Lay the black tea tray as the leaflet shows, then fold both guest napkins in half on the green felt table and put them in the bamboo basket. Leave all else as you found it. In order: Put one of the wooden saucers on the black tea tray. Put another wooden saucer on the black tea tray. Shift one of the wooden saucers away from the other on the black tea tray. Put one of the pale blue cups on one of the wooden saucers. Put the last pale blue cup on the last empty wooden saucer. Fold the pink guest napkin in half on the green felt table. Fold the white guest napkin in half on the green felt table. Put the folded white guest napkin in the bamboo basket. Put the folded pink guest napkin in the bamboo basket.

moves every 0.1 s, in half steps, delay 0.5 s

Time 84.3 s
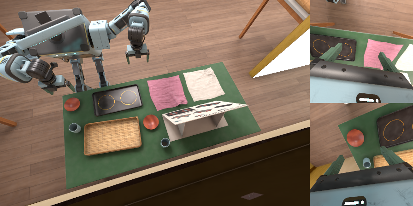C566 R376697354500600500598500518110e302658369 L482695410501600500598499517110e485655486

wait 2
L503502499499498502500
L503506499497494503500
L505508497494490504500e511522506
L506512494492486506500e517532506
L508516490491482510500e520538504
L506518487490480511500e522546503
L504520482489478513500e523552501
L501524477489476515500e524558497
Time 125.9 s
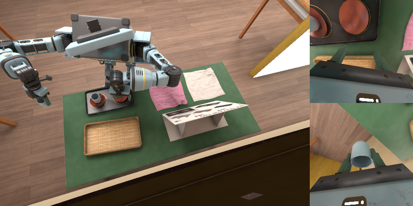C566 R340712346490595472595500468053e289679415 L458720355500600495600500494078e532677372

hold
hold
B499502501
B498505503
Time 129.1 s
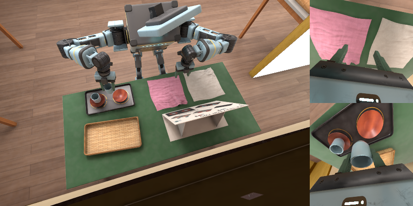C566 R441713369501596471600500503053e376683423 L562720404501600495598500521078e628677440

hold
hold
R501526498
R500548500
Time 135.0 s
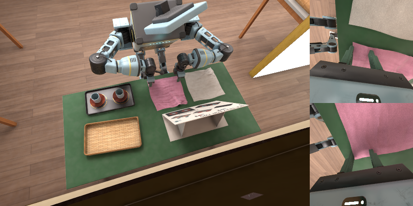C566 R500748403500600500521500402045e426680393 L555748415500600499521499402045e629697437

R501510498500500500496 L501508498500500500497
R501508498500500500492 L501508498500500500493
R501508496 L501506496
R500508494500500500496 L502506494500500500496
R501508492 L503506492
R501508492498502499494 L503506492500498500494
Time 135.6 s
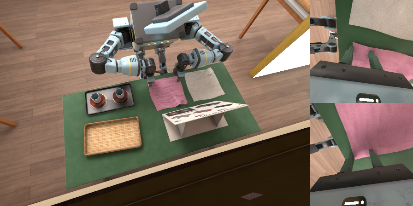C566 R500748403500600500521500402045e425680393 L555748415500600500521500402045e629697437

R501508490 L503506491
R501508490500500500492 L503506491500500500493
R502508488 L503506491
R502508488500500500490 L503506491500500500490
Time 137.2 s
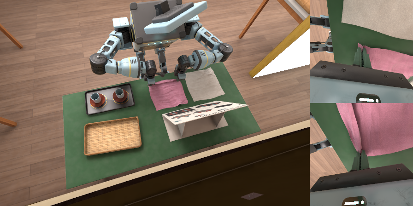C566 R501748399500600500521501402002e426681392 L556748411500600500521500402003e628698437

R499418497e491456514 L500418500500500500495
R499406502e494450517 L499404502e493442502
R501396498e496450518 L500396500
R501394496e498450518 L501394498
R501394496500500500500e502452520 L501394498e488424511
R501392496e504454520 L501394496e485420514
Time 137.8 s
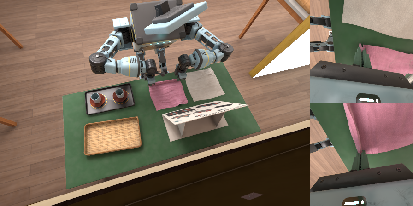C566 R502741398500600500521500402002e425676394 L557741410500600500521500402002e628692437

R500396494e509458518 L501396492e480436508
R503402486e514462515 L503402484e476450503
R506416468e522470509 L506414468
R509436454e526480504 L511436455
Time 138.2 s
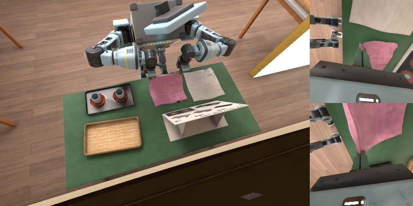C566 R502718398500600500521500402002e425665398 L557718410500600500521500402002e626677438

R512480445 L511482447
R513526441 L511526441
R513554437 L513552437e495512490
R513562437 L514562437e496508492
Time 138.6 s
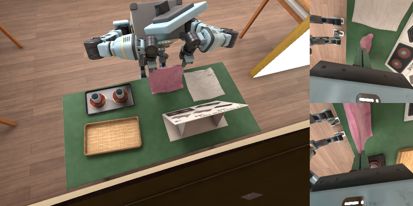C566 R502696396500600500521500402002e428657401 L557695407500600500521500402002e621666439

R514564439 L514564437498500499500
R514566437 L513568437
R513568435 L513568437
R513568435 L513566437
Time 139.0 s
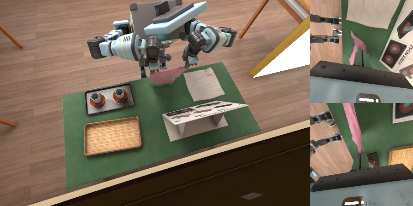C566 R505694384500600500521500402002e432659399 L560694395500600501521501402002e618667436

R513568437 L513566437
R511566442500500500500 L513566441e480532479
R507564466506500502500e525530487 L508564465506500502500e487528483
R501560496513500504500e516526490 L501560496514500503500e492528487
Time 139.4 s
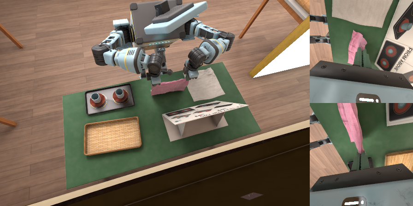C566 R508708370500600500521500402002e437667394 L563708382500600501521501402002e616673432

R494552532522500505500 L494552532522500505500
R488544555526500504500 L488544555525500506500
R489540553526502504500 L488540555526500504500
R491538541523500506500 L491538541526500504500
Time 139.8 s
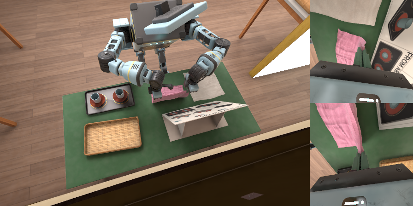C566 R510723357500600501521501402002e442675390 L565723369500600501521501402002e612681427

R494530525518500504500 L496530526520500504500
R497518514512500502500 L497518514509500503500
R500506506 L498506506504500501500
R499502504 L499502502
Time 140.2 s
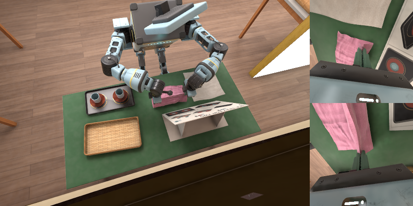C566 R509734364496598517521518404002e442682389 L564734376496598517521518404002e613687427

hold
hold
hold
hold
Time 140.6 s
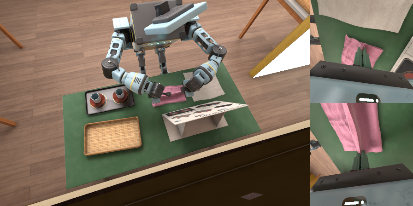C566 R508739369494596529520529407002e443685388 L563739381494596528520529406002e613691426

R498502518500502500500 L499502516500502500500
R496506537500504500500 L498506533500504500500e520496511
R496506545500504500500 L497506541500504500500
R496506545502504501500 L496506539502504501500
R495510540502506501500e480498504 L496512530502504501500
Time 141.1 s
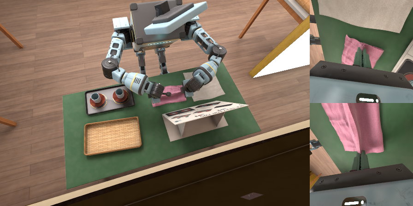C566 R508739369494596529520529407002e442685388 L563739381494596529520529407002e613691426

R496516530e484498503 L498518520500504500500
R498520512 L501520504
R501524496 L502520494
R503514492 L503512492
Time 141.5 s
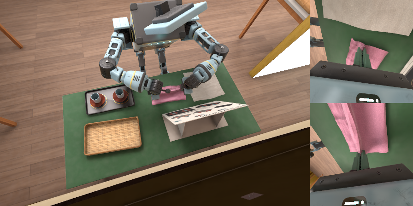C566 R507741379495596529517529406002e437685389 L562741390495596529517530406002e617691429

hold
L500500500
hold
R498502499500500500540 L500500500500500500540
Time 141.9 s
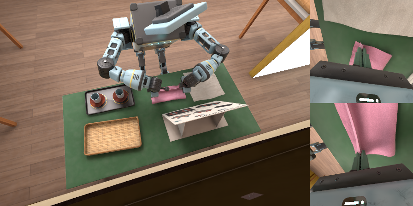C566 R506745381495595529516530406002e436686389 L562745390495596529516529406002e618693429

R499500502500500500540 L499500502500500500540
R499498504500500500535 L499498504500500500535
hold
R500494500 L500494500
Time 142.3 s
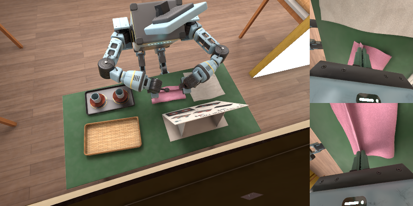C566 R507745381495596529516530406002e436686389 L562745390495596529516529406002e618694429

R504472499 L502476501
R513448498498502499500 L506456500
R541440490488504498500 L530448491494502498500
R574446480478504497500 L555450480486504497500e528466524
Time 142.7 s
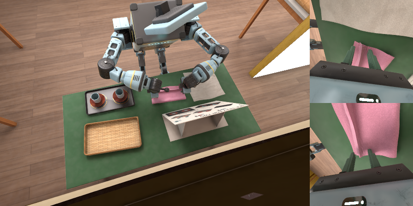C566 R506745381495596529516530406044e436686389 L562745391495596529516529406044e619694429

R597460475472504497500 L576460475482504498500e539468534
R602478473470506496500 L585470471480504498500
R589492475474506496500 L588482468476504496500
R566502480480504498500 L587494468476506496500
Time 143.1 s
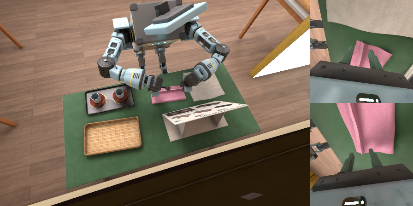C566 R510736380496597526514526404044e439682389 L564737390496596527515527405044e620690430

R536502487488502498500 L572500473480506498500
R512502496 L552502482484502497500
L527502490
L508500496498500499500
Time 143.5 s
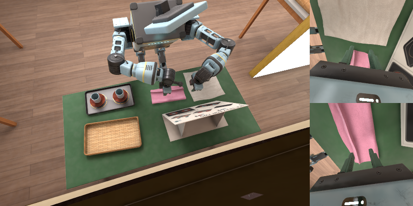C566 R531730375499600506511506401044e456675390 L582730384498599512513512402044e629685438

R500500500
L500500500
hold
hold
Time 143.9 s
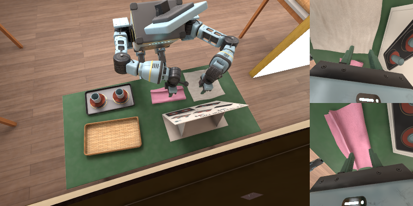C566 R535731373500600500510500401044e460675391 L594730380500600500510500401044e634686444

B501502503
B506508509
B512517518
B518524527
B521529533
B522530534
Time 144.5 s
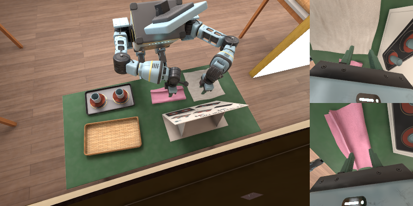C566 R536731373500600500510500401044e461675390 L595730380500600500510500401044e635687444

B521529532
B518524527
B512517519
B506508509
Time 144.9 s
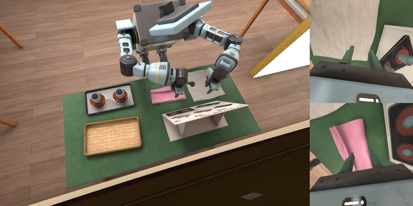C566 R553731372500600500517500401044e481675383 L611730382500600500517500401044e650687449

hold
L496498501
hold
hold
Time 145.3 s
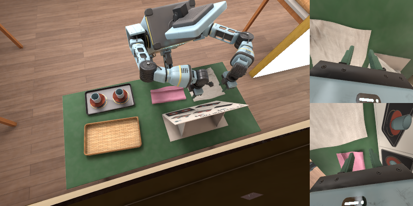C566 R579731371500600500526501403044e503675376 L637731386500600500526500403044e667687457

hold
hold
R507522504 L504522501
R516544508 L508546501
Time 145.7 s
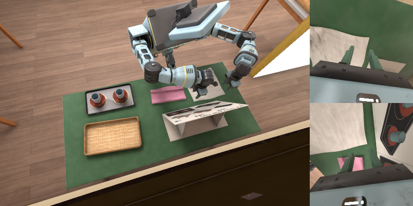C566 R581730371500600500526500404044e504675376 L638730387500600500526500404044e667687457

R522560509500502500500 L510562501500502500500
R520562509 L510564501
R511554506 L506552500
R504540501 L502538501
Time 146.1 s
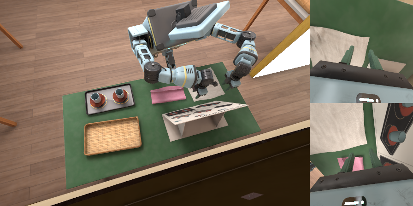C566 R581731371500600500526500404044e505676376 L638731387500600500526500404044e668687457

R500526500 L500526500
R500520500 L500518500
hold
hold
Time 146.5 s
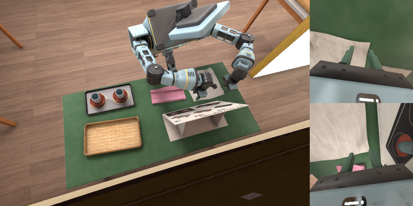C566 R585744373500600500525500403044e509683376 L640744387500600501526501403044e669694458

hold
R500508500500500500497 L499506502500500500497
R499508502500500500494 L499506502500500500494
R499506502 L499506504e501494503
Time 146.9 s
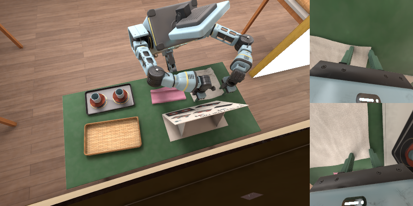C566 R585748373500600500525500403044e509685376 L640748387500600500526500403044e669696458

R499506504500500500496 L498506506502500501490
L497506508
R498506506500500500494 L497506508
R497506508 L498506506500500500490
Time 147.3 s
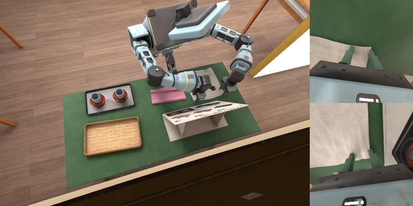C566 R585748374500600500525500403038e509685375 L640748387500600499526499403044e669696458

R498506506500500500493 L498506506500500500490
R497508508 L499506508
R498506506500500500490 L499506508502500501490
R497506509500500500490 L498506512
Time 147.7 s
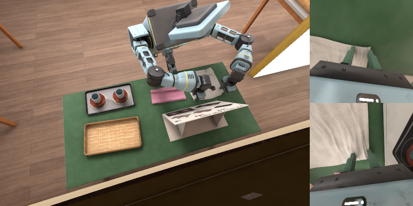C566 R585748374500600500525500403028e509684375 L640748388500600500526500403034e669695459

R497506508500500500494 L499506510500500500493
R496506511501500503494 L498506512500500500493
R496506511 L498506512502500501495
R496506511
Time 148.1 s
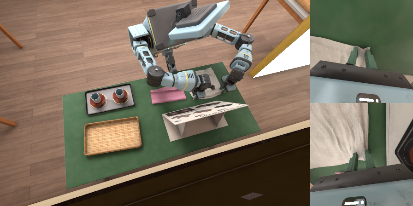C566 R585748376500600500525500403011e508684375 L640748390500600500526500403014e670695460

R497506508
hold
hold
R499478504 L501476504
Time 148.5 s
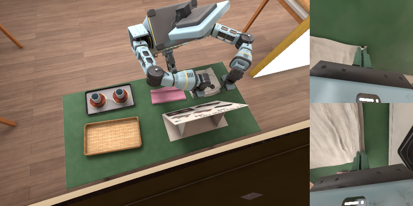C566 R585748377500600500525500403002e508684375 L639748391500600499526499403002e671695462

R499446502 L501446504
R500416500 L499416502
R500404500e496448511 L497406501e495454496
R500398500e497444516 L499398502e492448497
R500394500e499470510 L499392504e489450496
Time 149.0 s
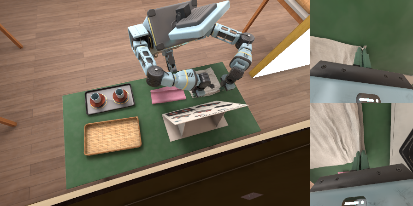C566 R584747378500600500525500403002e508683375 L639747392500600500526500403002e671694462

R499392502e502450520 L499390502e485452493
R499394504500500500500e504436527 L499394502e481448494
R497394508 L499396508e480434502
R495402515 L497402516e482436509
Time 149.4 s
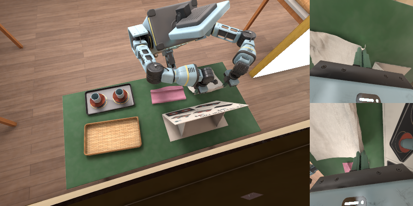C566 R584730378500600500525500403002e507673378 L639730392500600500526500403002e670685461

R492414529 L492414529
R490434543 L488434542
R487480553 L487480553
R485524558e483510488 L485524558
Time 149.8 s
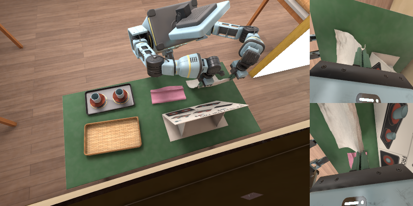C566 R584703379500600500525500403002e508662383 L639703393500600500526500403002e666673461

R485552558e487532477 L486552561
R485560558 L486560561500500500500
R484564562 L484564560
R483566564 L484566562
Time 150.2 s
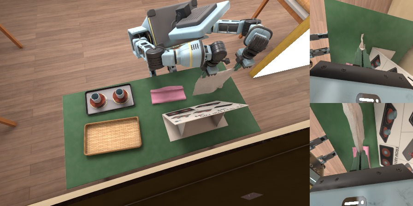C566 R582689386500600500526500403002e507655386 L637689400500600500526500403002e666666465

R483566564 L485566565e522526549
R486566563 L485566565
R485566565 L483566564
R484566560 L485566558
